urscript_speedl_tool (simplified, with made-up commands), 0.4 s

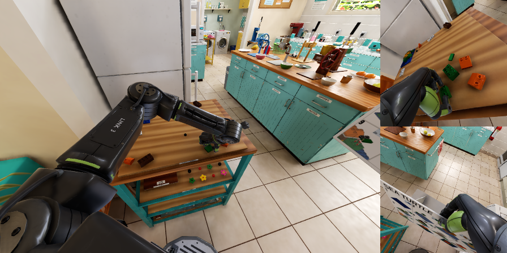R 640 73 133, -35 91 22, 93 32 18, 0, tips 15 40 124, 20 53 126, 4 54 126, -13 52 121, -27 51 109. L 98 493 406, 1 100 0, 50 0 -87, 15, tips 18 -27 106, 17 -68 108, 6 -44 74, -10 -40 66, -22 -39 59. Base. Head 24 41. Camera 1362, 0 66 75, 100 0 0

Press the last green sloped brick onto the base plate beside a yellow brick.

right: speedl(in_tool([0.000, 0.000, 0.000, 0.00, 0.00, 0.00]), a=5)
right: rq_move(254)
right: set_thumb([0.000, 0.000, 0.000])
right: set_index([0.000, 0.000, 0.000])
right: set_middle([0.000, 0.000, 0.000])
right: set_ring([0.000, 0.000, 0.000])
right: set_little([0.000, 0.000, 0.000])
left: speedl(in_tool([0.001, 0.000, 0.003, 0.00, 0.00, 0.00]), a=5)
left: rq_move(227)
left: set_thumb([-0.001, -0.001, -0.001])
left: set_index([0.000, 0.007, -0.003])
left: set_middle([0.000, 0.000, 0.000])
left: set_ring([0.000, 0.000, 0.000])
left: set_little([0.000, 0.000, 0.000])
set_base([0.000, 0.000, 0.000])
set_head([0.00, 0.00])
